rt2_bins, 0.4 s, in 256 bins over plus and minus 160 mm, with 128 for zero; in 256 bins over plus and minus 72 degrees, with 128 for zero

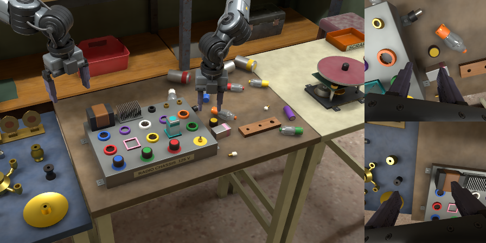R 135 -149 199, 0 0 -100, -29 96 0, 94. L 244 249 95, 0 0 -100, 45 89 0, 48. Base. Camera 1128 -274 880, -69 34 -64, 42 91 2

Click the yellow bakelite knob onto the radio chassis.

0 128 128 128 128 128 128 0 121 146 100 128 128 122 126 128 128 128
